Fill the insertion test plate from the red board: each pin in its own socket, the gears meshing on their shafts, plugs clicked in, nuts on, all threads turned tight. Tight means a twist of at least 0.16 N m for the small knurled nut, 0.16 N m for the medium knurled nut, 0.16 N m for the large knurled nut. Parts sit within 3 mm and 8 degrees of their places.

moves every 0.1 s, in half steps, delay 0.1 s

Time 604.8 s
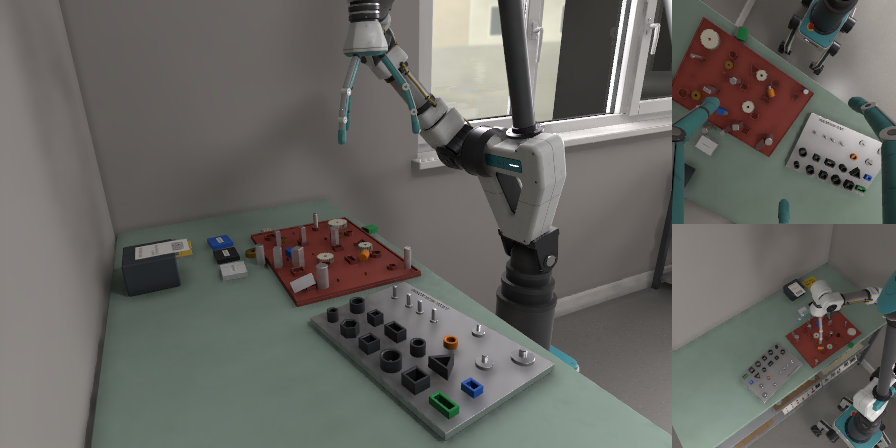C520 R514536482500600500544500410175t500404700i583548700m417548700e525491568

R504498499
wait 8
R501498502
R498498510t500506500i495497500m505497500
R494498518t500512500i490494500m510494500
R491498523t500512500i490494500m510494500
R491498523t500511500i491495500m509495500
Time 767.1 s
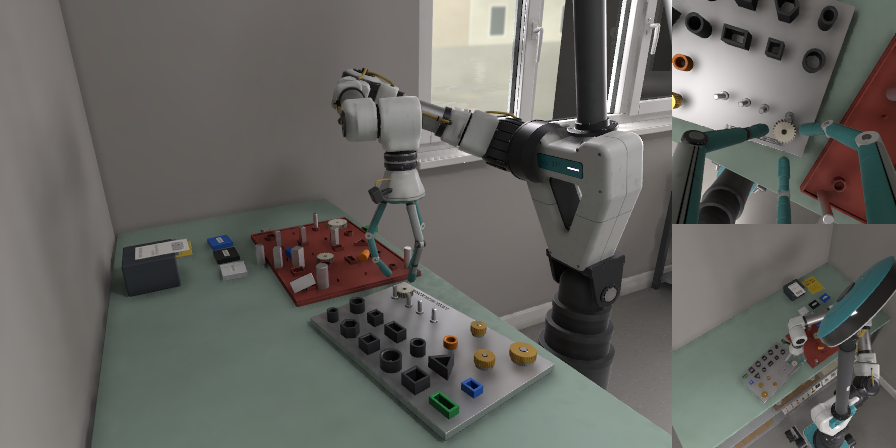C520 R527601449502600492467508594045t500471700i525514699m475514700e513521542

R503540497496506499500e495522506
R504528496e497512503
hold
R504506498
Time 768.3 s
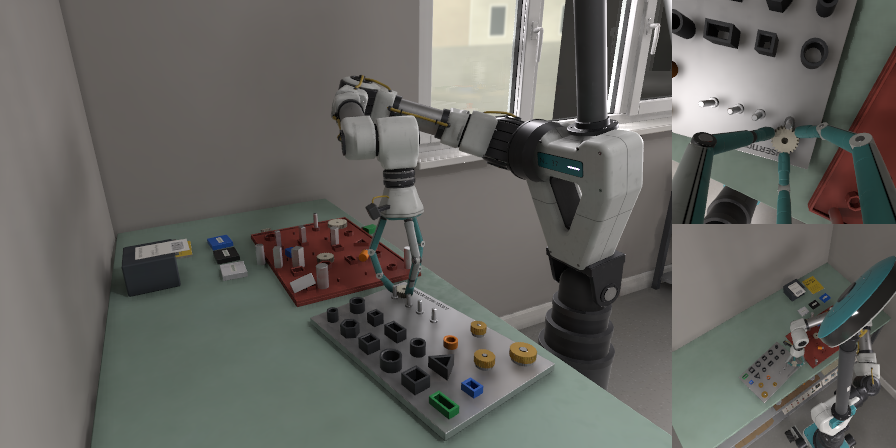C520 R527608449503599489472511595029t500480700i519511700m482511700e512524544

Rt500507498i491495497m509494497
Ri493496497m509495497
Rt500506498
Ri494496498
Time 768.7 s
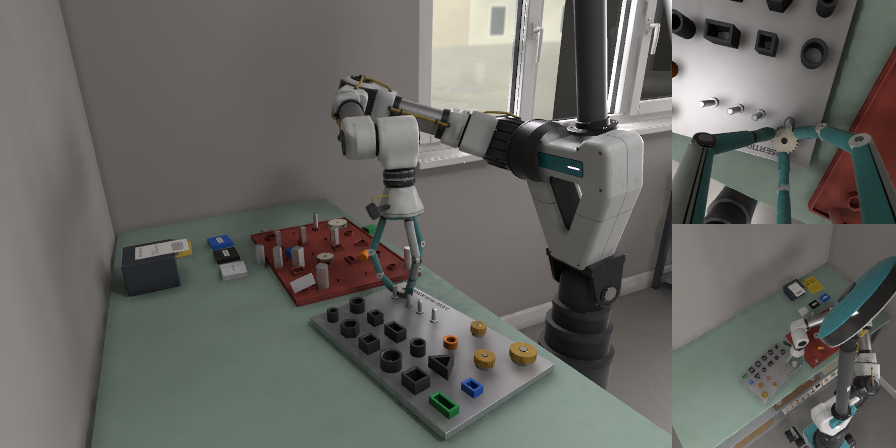C520 R527608449503599489472511595027t500481699i518511699m482510700e512524544

hold
Rt500505499
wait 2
R501478499
R504458493501500501500
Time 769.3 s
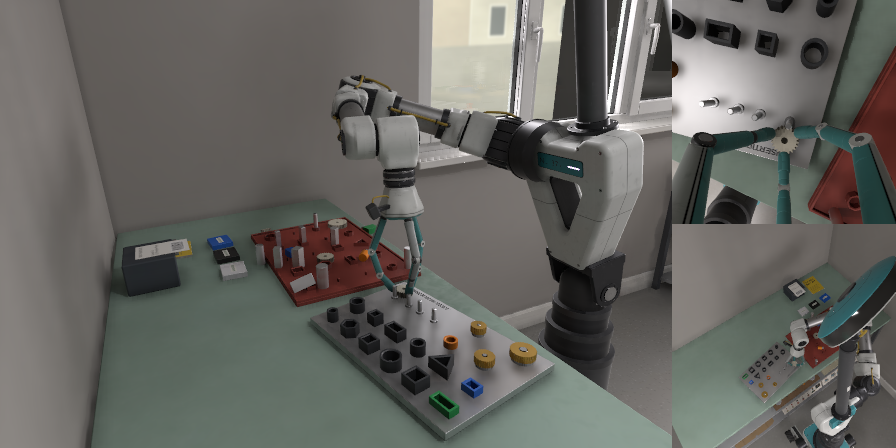C520 R527608449503599489472512595027t500481699i518510699m482510699e512524544

R510434471506506503500
R519424442510510501500m506497498
R529438411514518502500
R534466393519520503500e509450352
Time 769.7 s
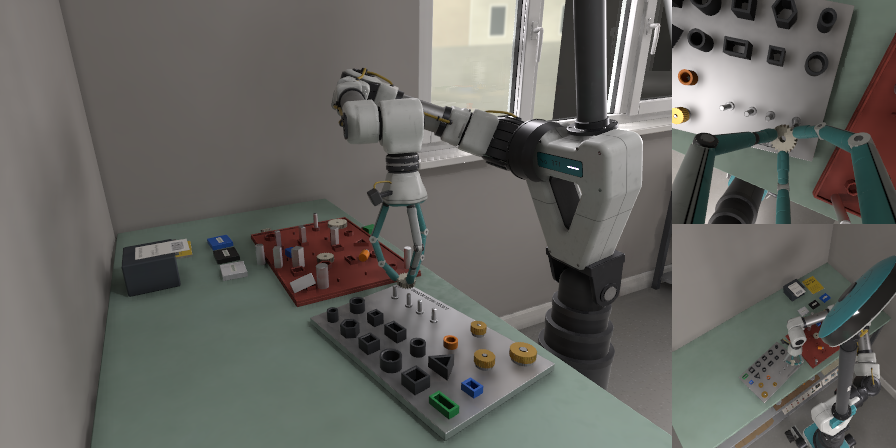C520 R528599444502600492475509596024t500484699i518509699m483508699e513520539

R529500411516518503500m507498498
R521522438t500503499
R511524470504506501500
Ri493498498
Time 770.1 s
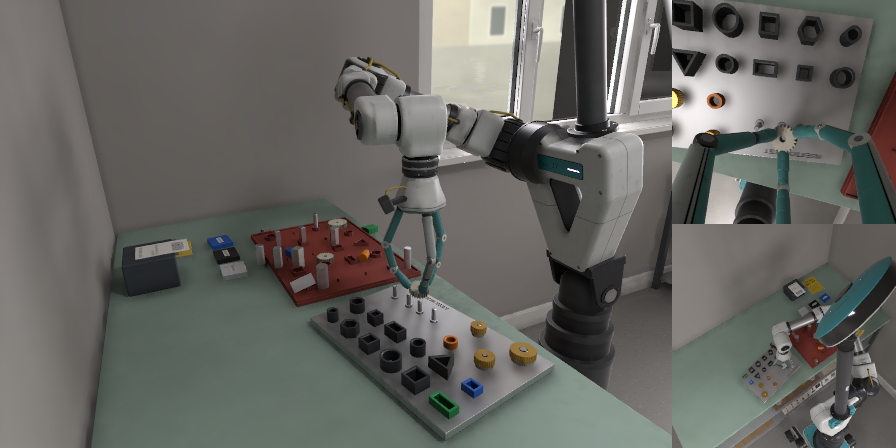C520 R532599431500600500484500599024t500484699i518509699m483508699e514514519

R503506497
hold
Ri494497498
hold
R504498501499502501500
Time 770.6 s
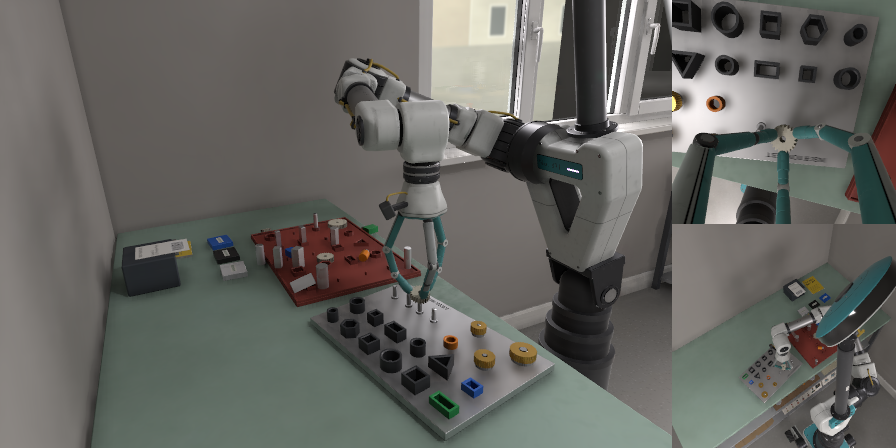C520 R532600431500600500484500599024t500484699i517509699m483508699e514515517

R512500519494508500500
R522502541487516499500
R534504576476530497500
R546506602467540495500
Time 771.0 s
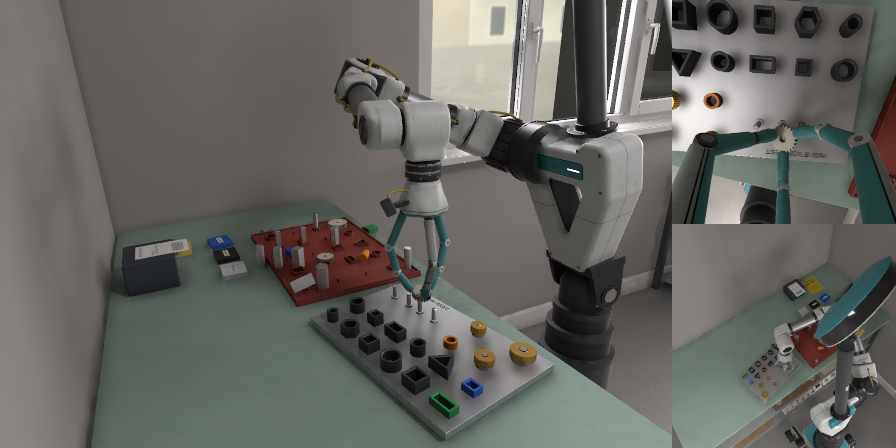C520 R534601434500600496489504599024t500484699i518509699m483508699e513515521

R552516619463546491500
R555528619464544489500e531548697
R545542588474534490500e526546649
R531550555483522492500
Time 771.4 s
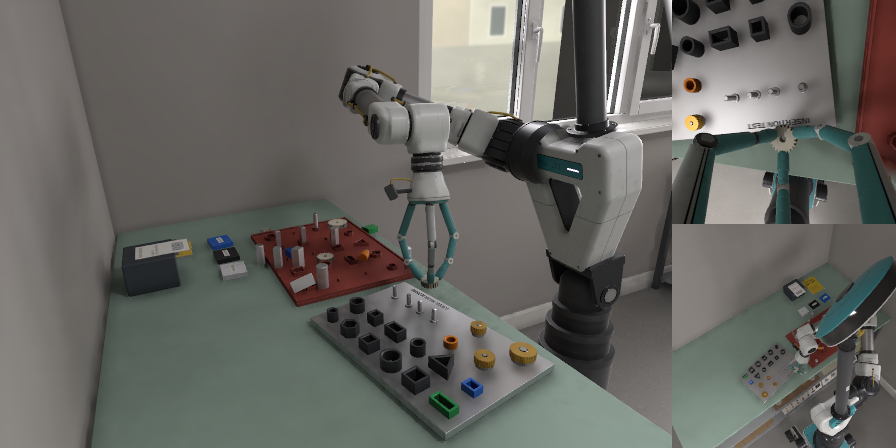C520 R541603450500597476513523596024t500484699i518509699m483508699e516519548

R518540522
hold
hold
hold
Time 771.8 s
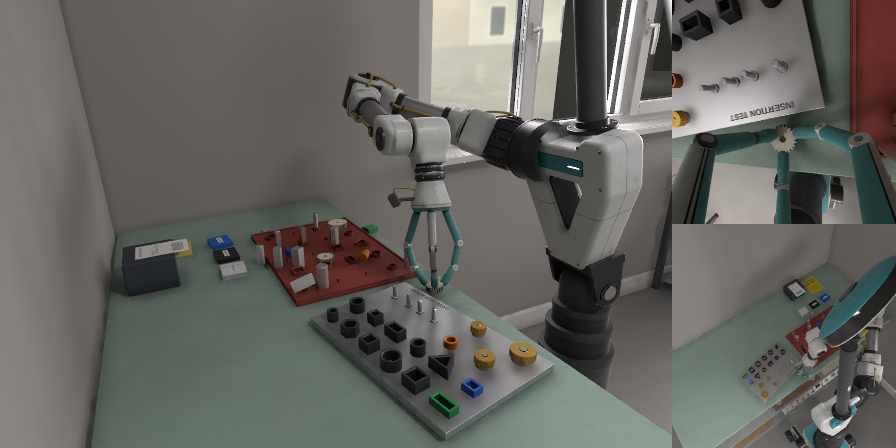C520 R543609454501596471520528594024t500484699i518509699m483508699e518524558

R503498500
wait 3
R503500500
R500504500
R500508500
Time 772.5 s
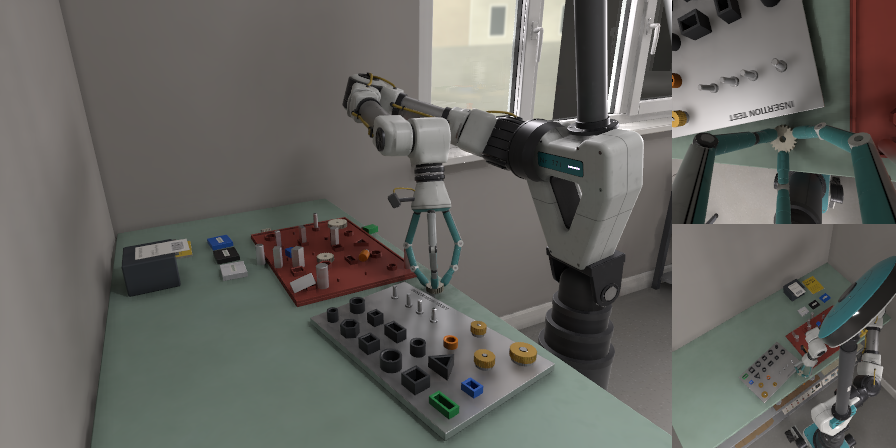C520 R543609455501596471520528594024t500484699i518509699m483508699e518524559

R500510500
R503510500
R503512500
R503510500501500501500
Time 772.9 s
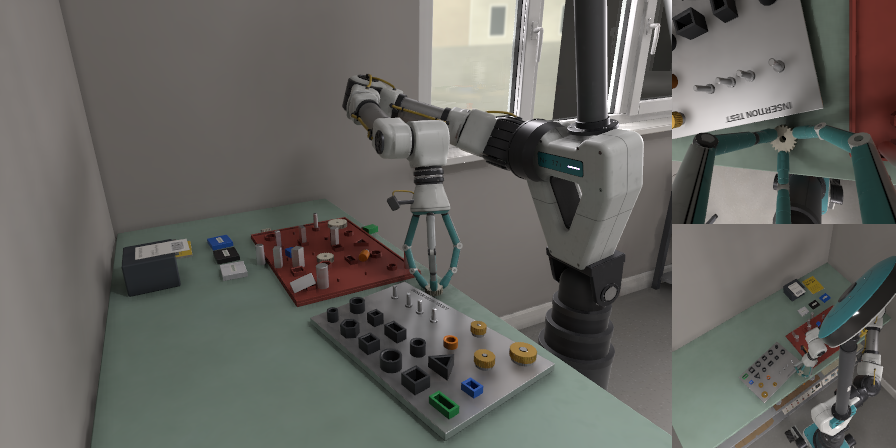C520 R543611455501596471520528594024t500484699i518509699m483508699e517525559

hold
R501498499500500500500i493498499m507497498
Rt500503499i493498498m508497497
hold
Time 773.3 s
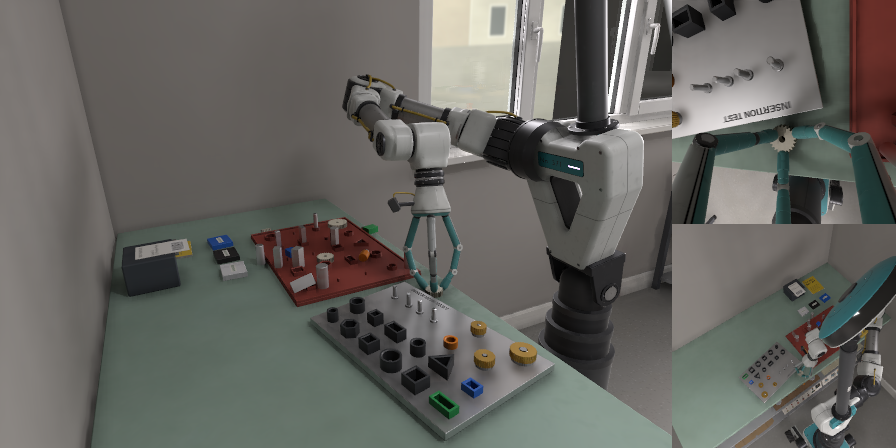C520 R543612455501596471520528594022t500485698i517508698m483508699e517525559

hold
Rm508497498
hold
hold
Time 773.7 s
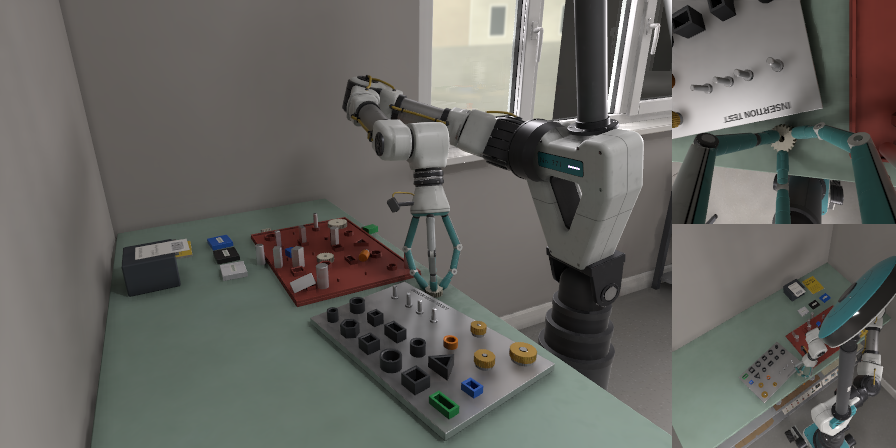C520 R543612455501596471520528594020t500487697i517508698m484507698e517525559

R504498498501500501500t500498501i495499499m505499499
Rt500493502i500502501m500503500
Rt500489502i504504501m496505501
Rt500491501i506504501m494504501
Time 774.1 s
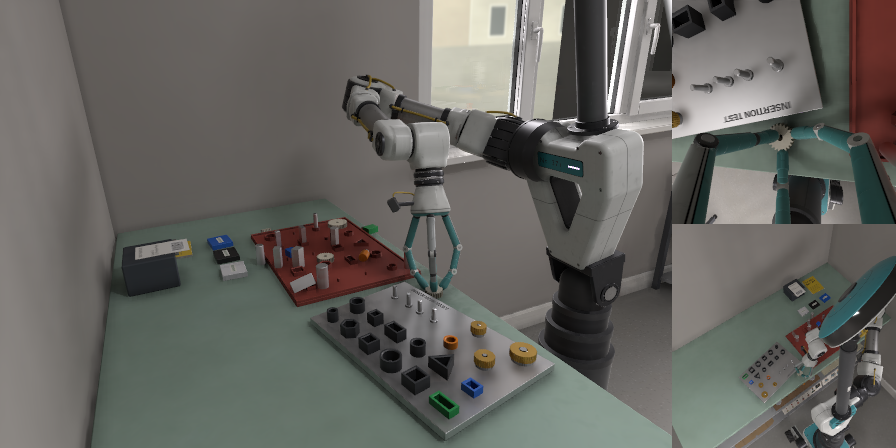C520 R543612455501596471520528594021t500484698i515508698m485508698e517525559

R501498499
Rm498501500
R503486497503498500500t500496500i504503500m495503500
R503470497507494501500t500496500
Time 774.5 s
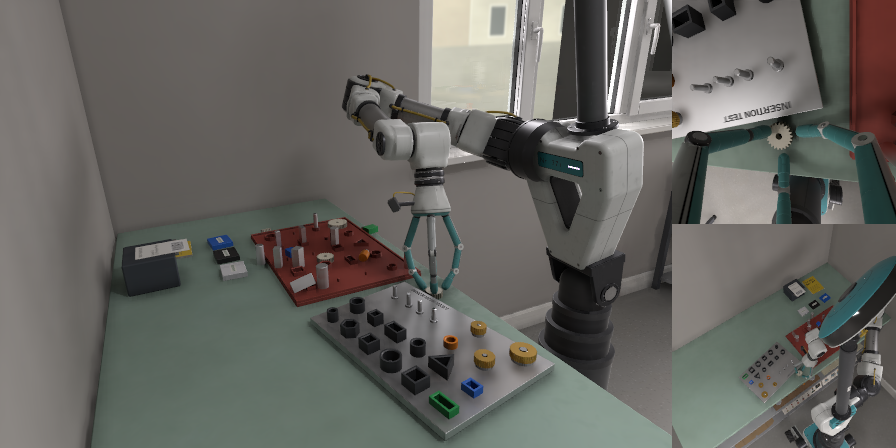C520 R543612455501596472520528594036t500475699i521512699m479512699e517525558

R502456491517482505500m497502500
R502452489527472508500
R502450483536464508500
R502452483539460508500
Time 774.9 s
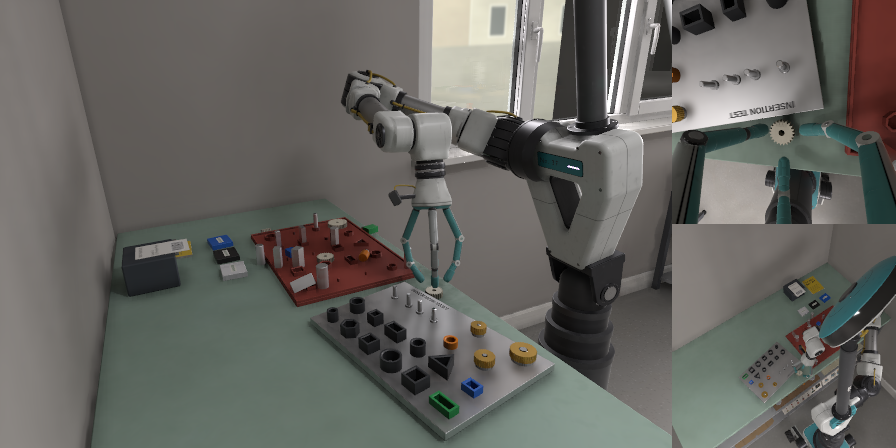C520 R543606455501598481510519598045t500471699i525515699m475515700e516519550

R503458484533464505500
R502468489527472503500
R504478493
R503488497
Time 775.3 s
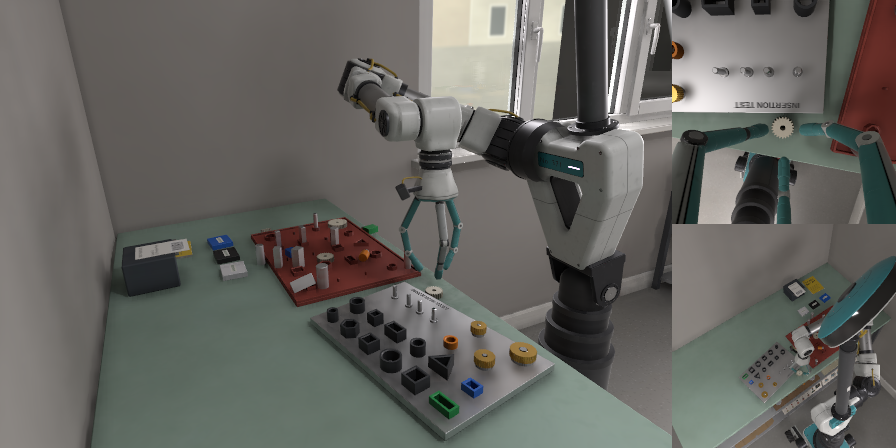C520 R543601454500600497493503600045t500471699i525515699m475515700e515514539

R503494500504496501500
hold
hold
hold
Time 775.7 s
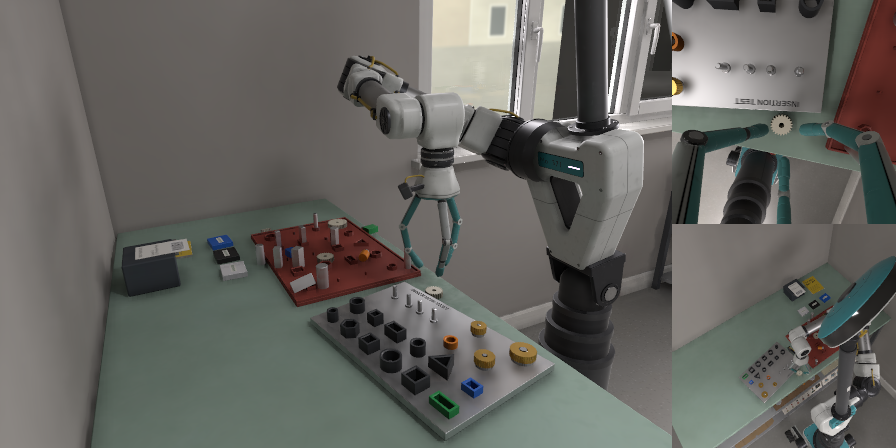C520 R543599454500600501489499599045t500471699i525515699m475515700e515513536

R503518497497500500500e499506504
R505536494
R505552494
R504556496
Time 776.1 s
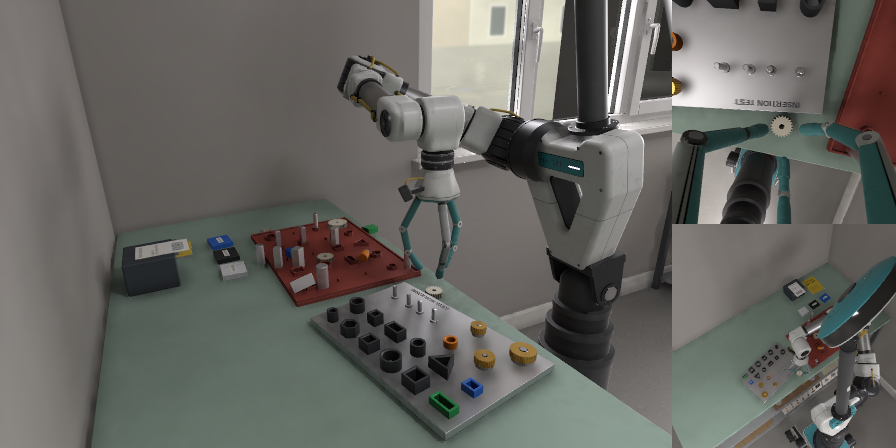C520 R543602453500600500489500599045t500471699i525515699m475515700e515514536

R504554498
R504546498
R504532498
hold
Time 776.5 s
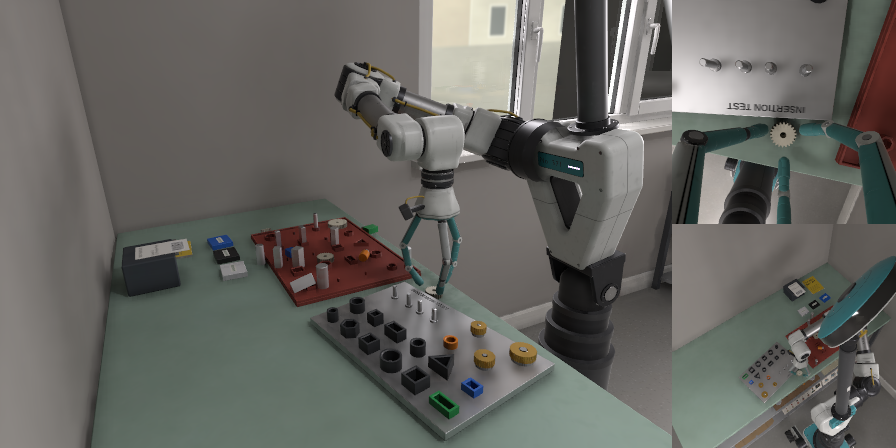C520 R543610453500600500489500599045t500471699i525515699m475515700e513517534

hold
Rt500503500i498499500m502499500
Rt500505500i496498500m504497500
Ri496498500m504497500
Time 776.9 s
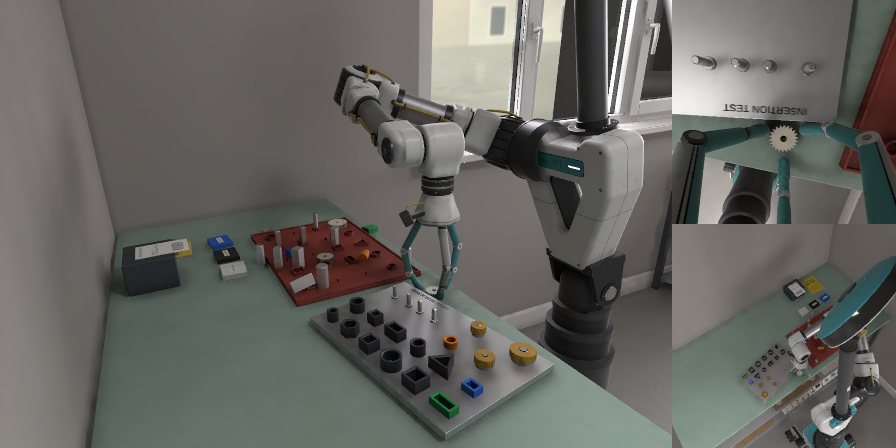C520 R543612453500600500489500599044t500472699i524514699m475514699e513518534

Rt500505500i496498500m504498500
Rt500505500i496498500m504498500
Rt500505500i496497500m504498500
Rt500499500i501500500m504498500
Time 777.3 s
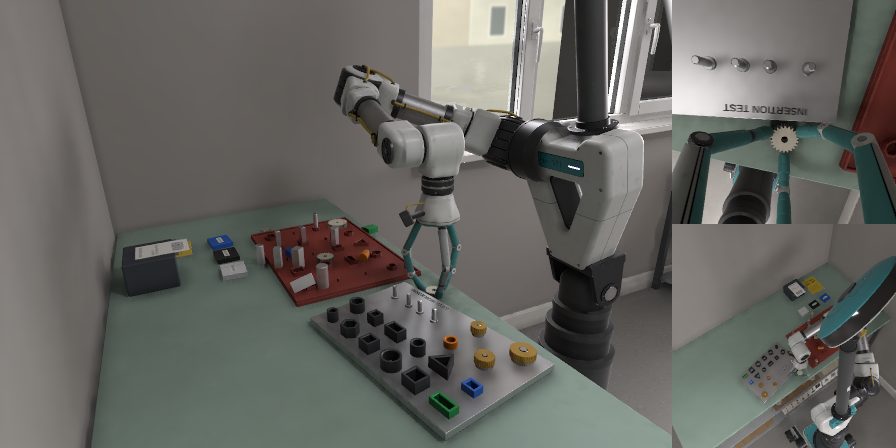C520 R543612453500600500489500599032t500479700i520512699m481511699e513518534

Rm504498500
Rt500503499i497497499m502499499
Rt500508498i491494498m506496498
Rt500507499i493495498m505497498
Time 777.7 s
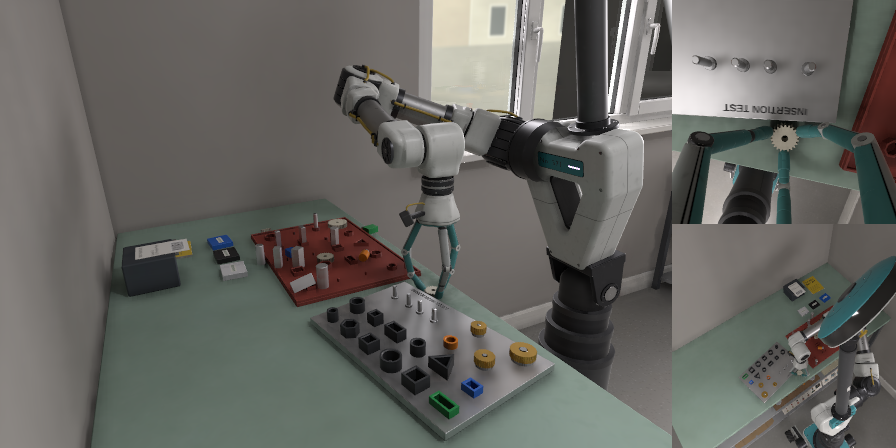C520 R543612453500600500489500599030t500478699i520512700m484509700e513518534

Ri493495498m506496498
Rt500506499i492495498m507496498
Rt500506498
Rm506497498
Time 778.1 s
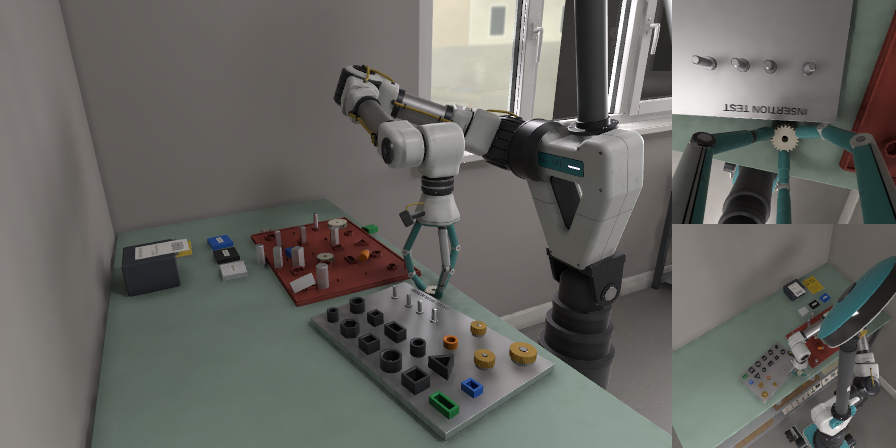C520 R543612453500600500489500599028t500480700i519512700m484509699e513518534

hold
hold
R501476499
R500452494500494500500
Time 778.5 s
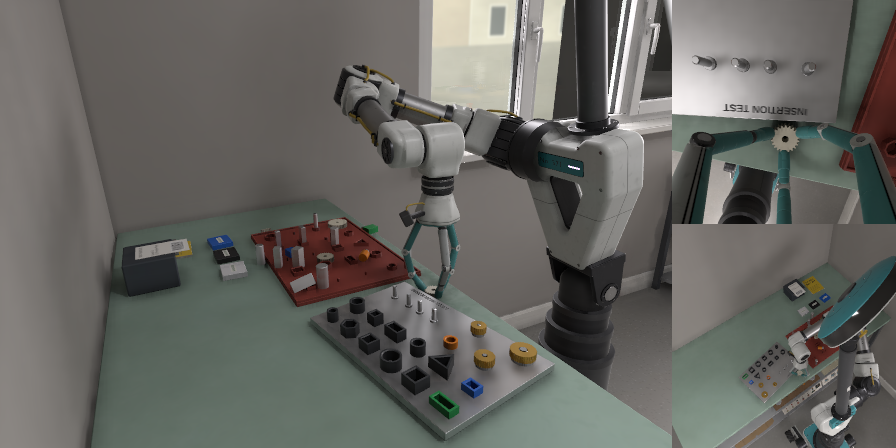C520 R543612453500600500489500599028t500480699i519512700m485509699e513518534

R490432475500472500500
R479428452500444500500e504486477
R469446430500420500500e495502455
R463468419500406500500e488516441
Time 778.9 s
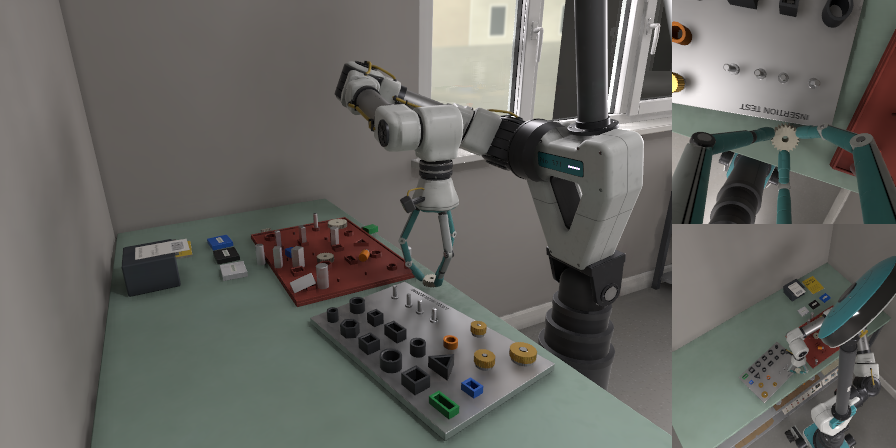C520 R541603449500600500473500596028t500480699i519512700m485509699e514516533

R461486417500402500500i491493497m507497498e485528439
R463496421499404501500t500507498i490493496m508496497
R469500432499420501500t500508498i489492496m509496497
R477498447499438501500i488492496m509495497
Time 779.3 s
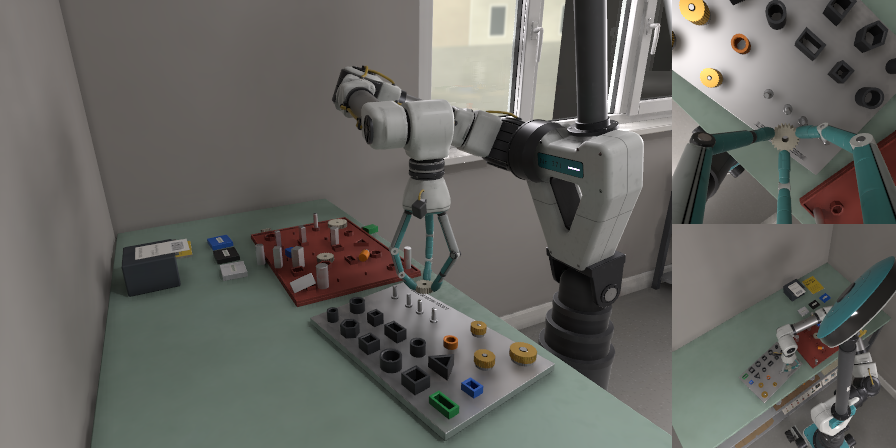C520 R535601437501600500429500571027t500480699i519512699m485509699e512519523

R488498468499462501500
Rt500506498i492495497m506497498
hold
hold
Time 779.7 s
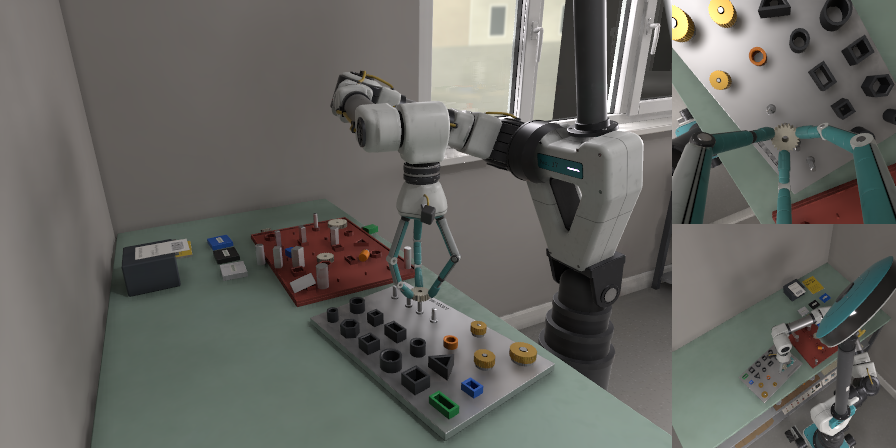C520 R532601432500600500416500554028t500480699i519512699m485509699e511521518

Rt500505499i491494497
hold
hold
R503502497
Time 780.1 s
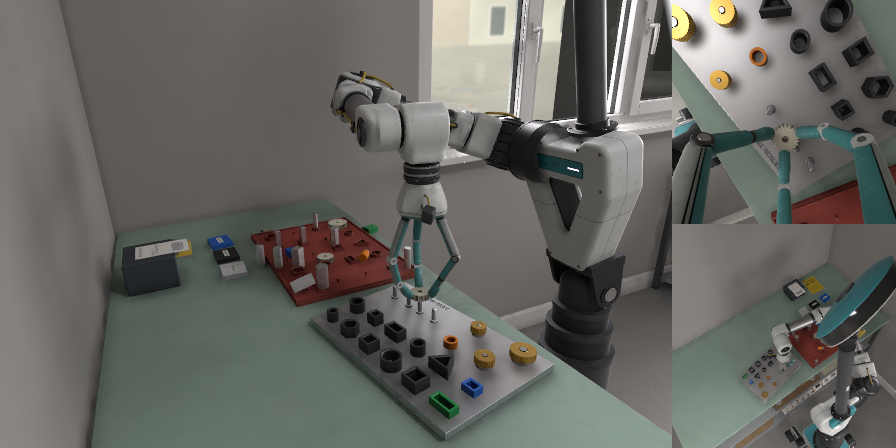C520 R532601432500600499416500554028t500480699i519512699m485509699e511521518

R503508497
R503512497
R503514497
R504514498
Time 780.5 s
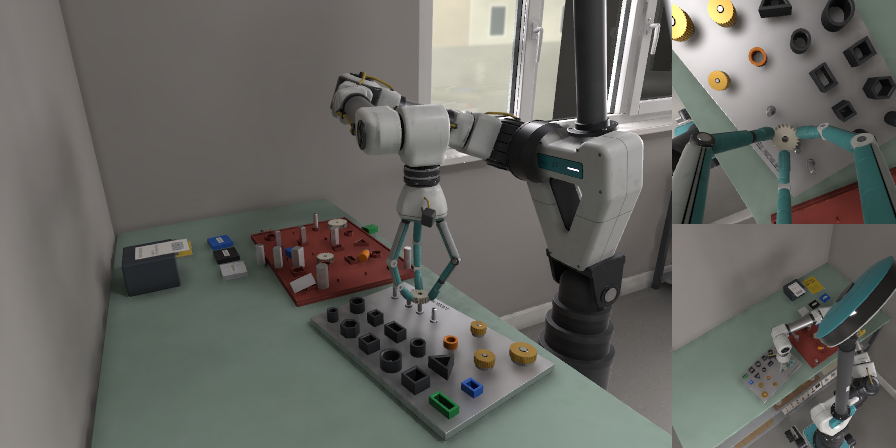C520 R532602431500600499416500554028t500480699i519512699m485509699e511522518

R503514500
R503514500
R501512499
R501512499
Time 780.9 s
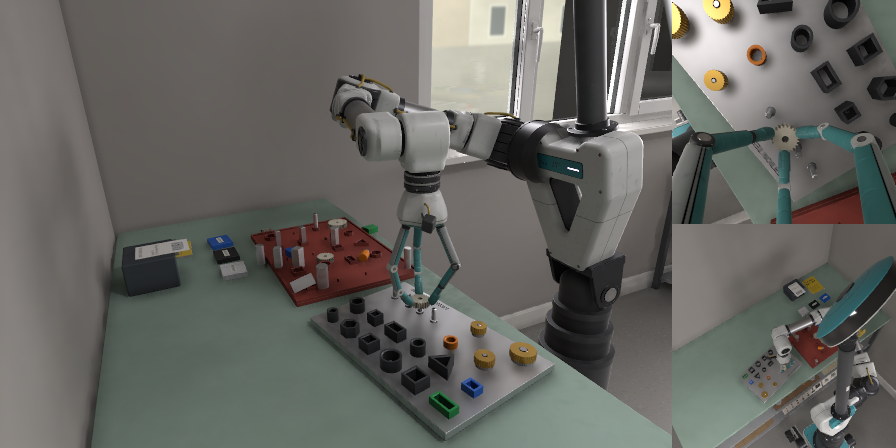C520 R532605431500600499416500554028t500480699i519512699m485509699e510524517

R501512499
R503514500
R503514500
hold
